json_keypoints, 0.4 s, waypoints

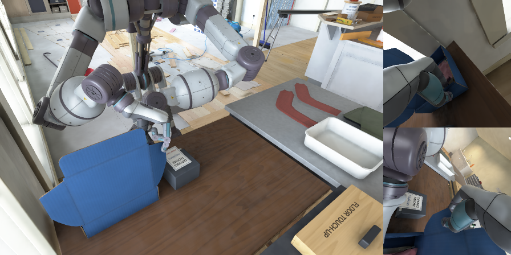R 624 -283 233, 31 -7 -95, 44 89 8, 0, tips 24 45 153, 24 74 154, 9 56 80. L 484 -315 65, 24 1 -97, -4 100 0, 0, tips 21 -41 152, 25 -66 154, 9 -56 79. Base. Camera 1116 -518 736, -63 47 -61, 58 82 3
{"right": {"points": [587.7, -274.7, 347.2, 620.0, -291.8, 232.5, 628.8, -273.9, 234.1], "thumb": [24.0, 45.0, 152.6], "index": [24.1, 74.2, 154.4], "middle": [8.9, 55.8, 80.4]}, "left": {"points": [455.7, -316.1, 181.8, 483.6, -305.0, 65.2, 484.4, -325.0, 65.2], "thumb": [21.4, -41.3, 152.3], "index": [24.9, -66.3, 154.3], "middle": [8.7, -56.1, 78.5]}, "base": [0.0, 0.0, 0.000]}

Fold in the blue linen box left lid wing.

{"right": {"points": [575.5, -284.3, 345.4, 615.3, -297.8, 232.5, 621.0, -278.7, 234.0], "thumb": [20.0, 45.4, 152.5], "index": [25.0, 70.8, 153.6], "middle": [8.9, 55.3, 81.2]}, "left": {"points": [455.9, -316.5, 178.1, 483.4, -304.9, 61.4, 484.3, -324.9, 61.4], "thumb": [23.0, -49.6, 150.1], "index": [26.4, -57.9, 151.6], "middle": [8.7, -56.1, 78.4]}, "base": [-0.5, -0.1, 0.000]}
